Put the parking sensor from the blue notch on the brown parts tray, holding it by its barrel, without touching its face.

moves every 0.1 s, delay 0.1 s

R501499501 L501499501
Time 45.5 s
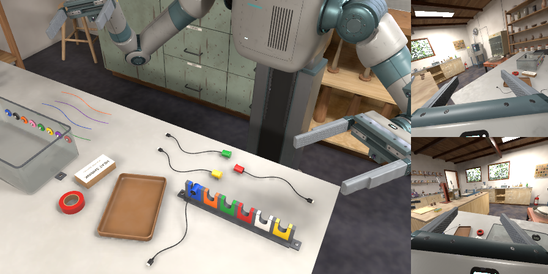C541 R417597463497507400403522504128e434665570 L553610359408507462462511592128e669658423

R504501497501500499500
R508505491503499499500
R517511479506499497500
R525518467510498495500
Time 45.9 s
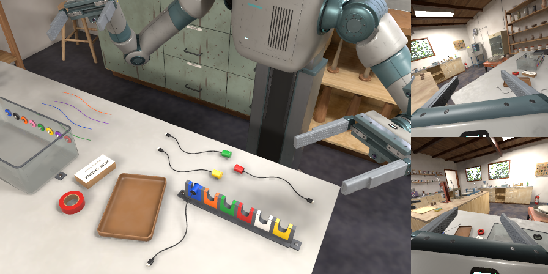C541 R419598461498509400403523504128e434665569 L553610359408507462462511592128e669658423

R534524457514497492500
R539528451518496490485
R541530448520496489500e474478446
R541530448522496489483e476477437
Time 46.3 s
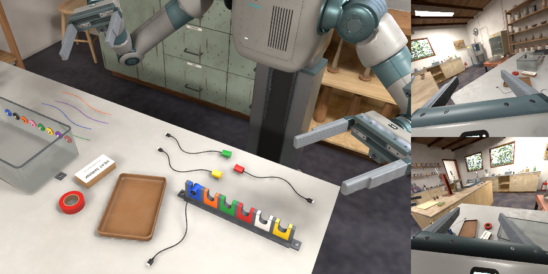C541 R429605447503523403405531505113e428661561 L553610359408507461462511592128e669658423

R541530449522496488500e482479431
R540530451523495488489e487479428
R539530453523495488500
R539530455523495488488
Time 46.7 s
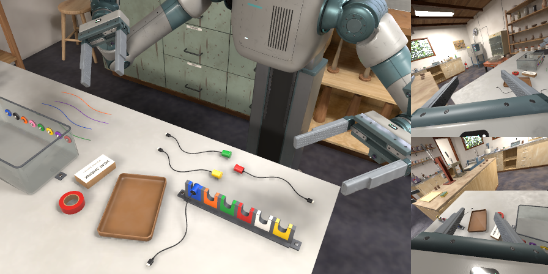C541 R441615431511545411409541509090e422654541 L553610359408507461462511592128e669658423

R538530456523495488500
R538530457523495488488
R538530457523495488500
R539531457522496488488
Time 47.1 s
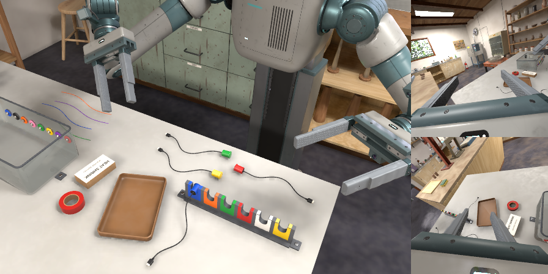C541 R453625416523563426415550516066e422649520 L553610359408507461462511592128e669658423

R539533457522496488500e524491438
R540535457522496488490e525490442
R541538457522495489500e526489446
R541540458521496489500
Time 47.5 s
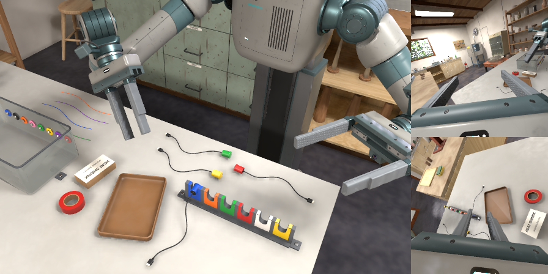C541 R465636402536575445421556525044e428646500 L553610359408507461462511592128e669658423

R541542460520496490500
R540545463519497490500
R536544469516497492500
R532542476512498494500
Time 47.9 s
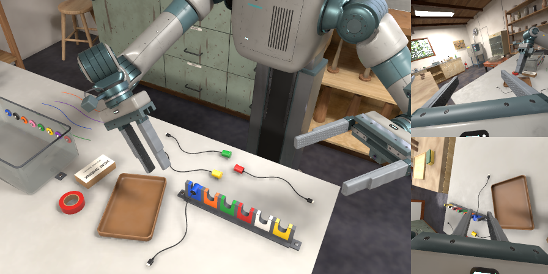C541 R478650389547581465426558535044e438643484 L553610359408507461462511592128e669658423

R524535485507499496500
R517527492
R510517497
R505508499
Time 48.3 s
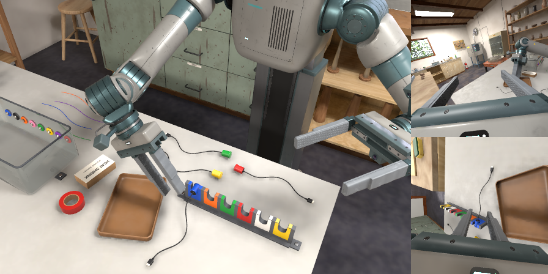C541 R486661383552581473428558539044e445644478 L553610359408507462462511592128e669658423

hold
hold
hold
hold
hold
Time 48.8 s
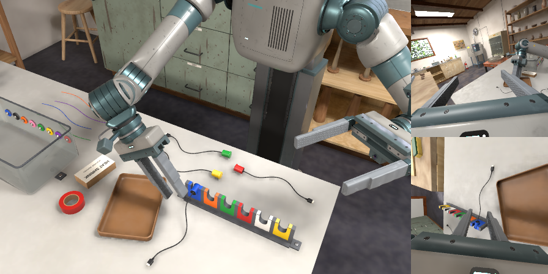C541 R487662383551581472429558539044e446645478 L553610359408507462462511592128e669658423

hold
R499499502
R499498503
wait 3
R501500502
R504503503
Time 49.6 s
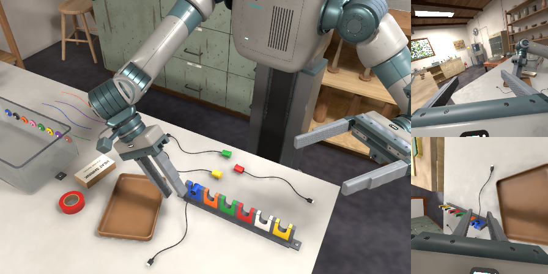C541 R487662383551581472429558539044e446645478 L553610359408507462462511592128e669658423

R509507506500500500492
R515511510
R520515512500499500497e509518507
R520515513
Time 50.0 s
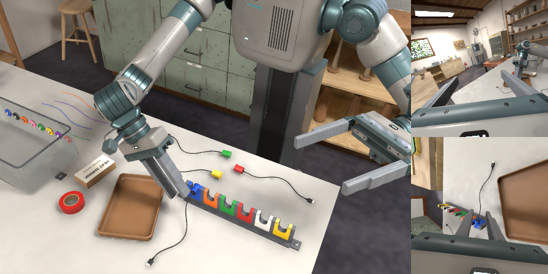C541 R489665385551581472429558539033e446647479 L553610359408507462462511592128e669658423

R518513512
R513509510
R509506508
R506503505
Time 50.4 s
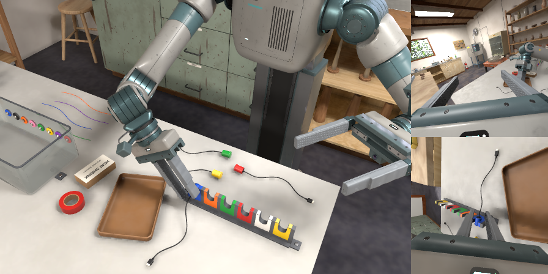C541 R495669388552581473428558538033e449652481 L553610359408507462462511592128e669658423

R503501503500500499497
hold
R500499502500500500480
hold
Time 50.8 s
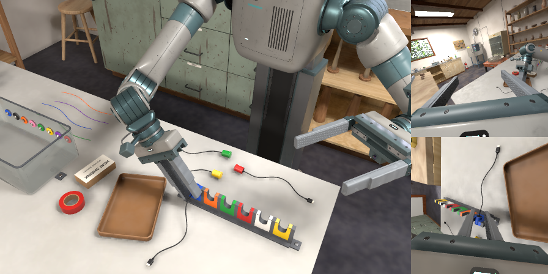C541 R496670389552581473429559538019e449653482 L553610359408507462462511592128e669658423

hold
hold
R500499501
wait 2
R500494501
R500488501
R500479501
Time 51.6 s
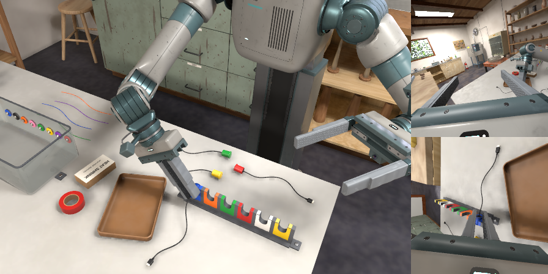C541 R496670389552581473428558538018e449653482 L553610359408507462462511592128e669658423

R497472501
R486467500499500501500
R471466499498500502500
R453476498497500505500e480478500
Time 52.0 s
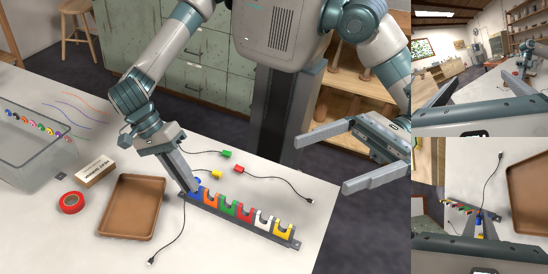C541 R495662389551581473428558538018e448649480 L553610359408507462462511592128e669658423

R441488496495500508500e478481506
R435502496494500510500e478487512
R436512496494501511500
R445519497495501509500
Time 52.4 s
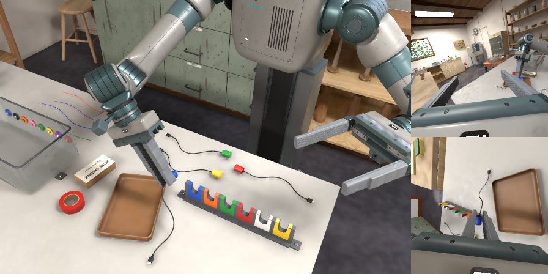C541 R479657387546583469424555536018e441643481 L553610359408507462463511592128e669658423

R456522497496501508500
R470521499497501506500
R482517500
R490511501498500502500
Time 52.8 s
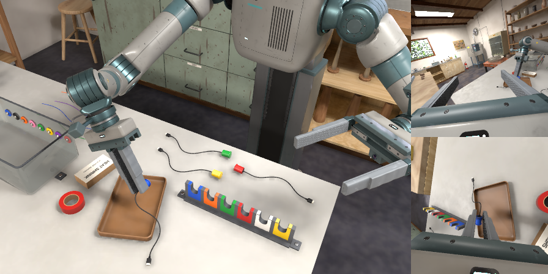C541 R464664386538586465420549534018e436643486 L553610359408507462462511592128e669658423

R495505501499500501500
hold
hold
hold
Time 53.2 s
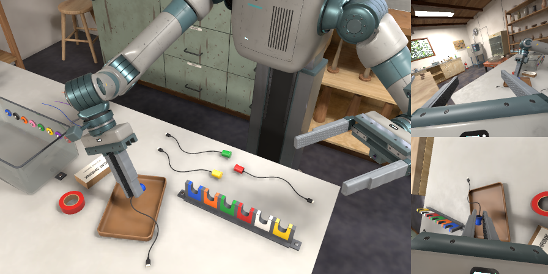C541 R461666386536586464419548533018e436644488 L553610359408507462462511592128e669658423

hold
hold
R501499501
hold
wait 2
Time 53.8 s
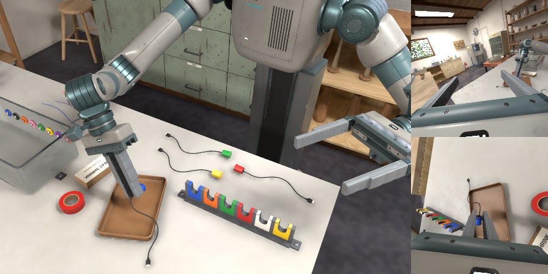C541 R461666386536586464419548533018e436644488 L553610359408507462462511592128e669658423

hold
R500501502501500501500
R500504502502501503500
R499508502504502507500
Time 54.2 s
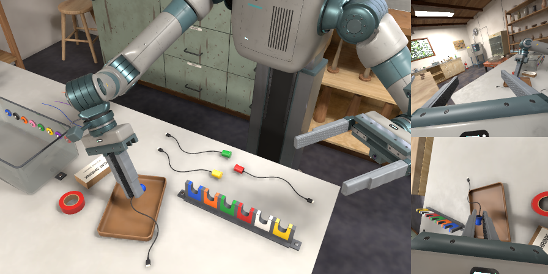C541 R462667386536586464419548534018e436644487 L553610359408507462462511592128e669658423

R499511502505502511500
R499513502507503514500
R498514502508503516500
R499513502507503515500
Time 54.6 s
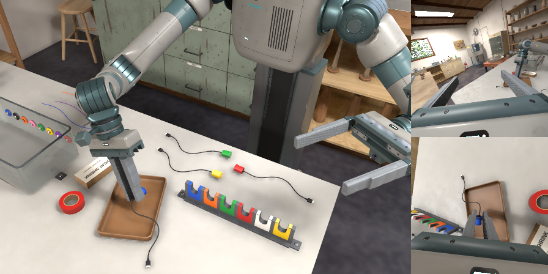C541 R461671386525592469415536538018e437642485 L553610359408507462462511592128e669658423

R499513502506502512500
R499511502504502508500
R499509502
hold
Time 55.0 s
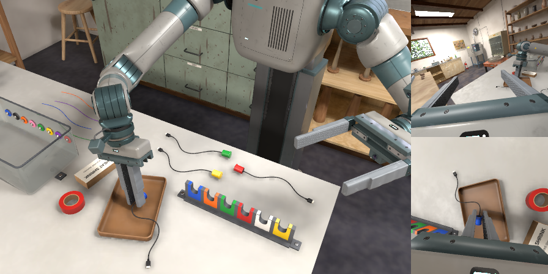C541 R461675386512596475412523542018e438640482 L553610359408507462462511592128e669658423

hold
R500501501
hold
hold
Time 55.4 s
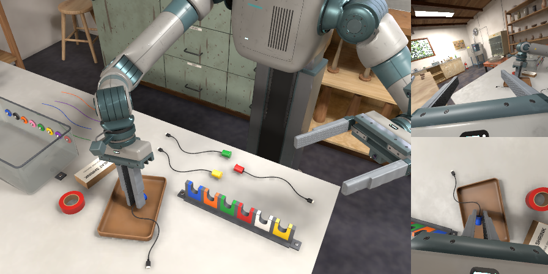C541 R461676386512596475412522543018e439641482 L553610359408507462462511592128e669658423

R500499501
hold
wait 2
R500499501500500500513
hold
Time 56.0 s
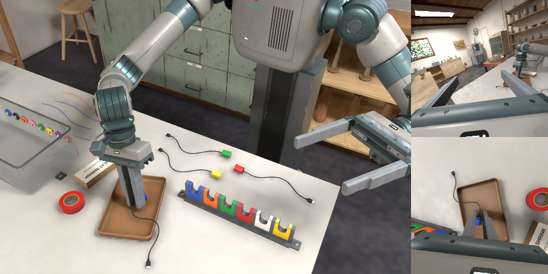C541 R461676386511596475412522543018e439640481 L553610359408507462462511592128e669658423

hold
hold
hold
R499495503
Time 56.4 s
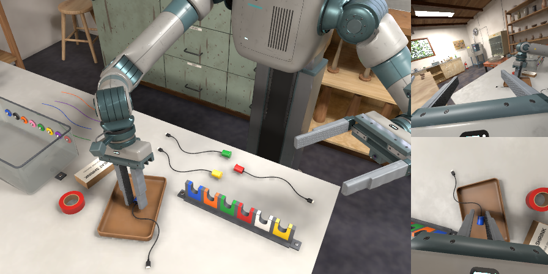C541 R461676386511596475412521543031e439640481 L553610359408507462462511592128e669658423

R499489504499500500507
R498477508497500501500
R498464511494500502518
R499454515489500503500
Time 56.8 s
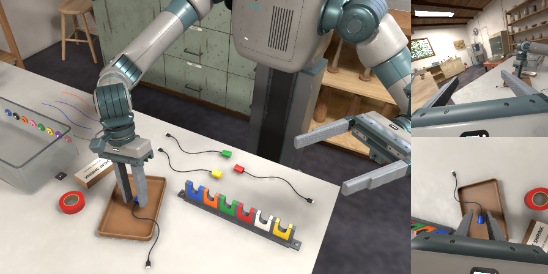C541 R461673387511596474412522543038e438640482 L553610359408507462462511592128e669658423

R501449517484500505514
R504449518482500505500
R508452517482499505500
R509461514485499504500e492503514
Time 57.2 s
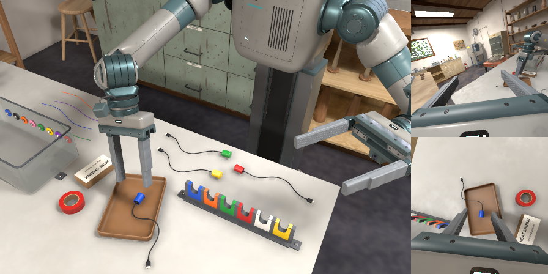C541 R461659391507592461411523539071e432639488 L553610359408507462463511592128e669658423

R508471511489499503500
R506482508
R503490505497500501500
hold
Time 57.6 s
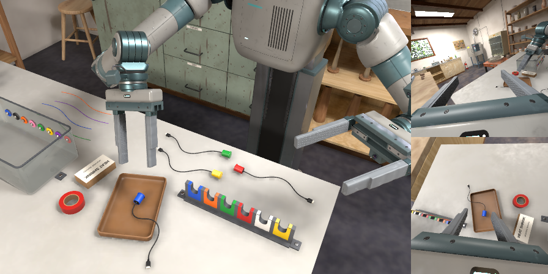C541 R463648395503585448410525535071e430639492 L553610359408507462463511592128e669658423

hold
hold
hold
hold
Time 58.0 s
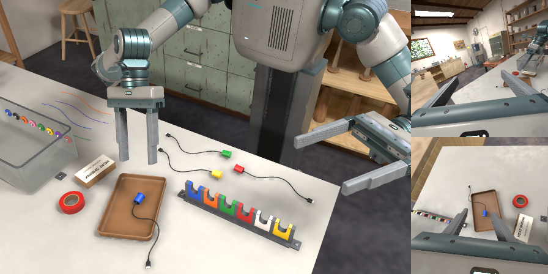C541 R464647395503585447410525535071e430639492 L553610359408507462463511592128e669658423

hold
hold
hold
hold
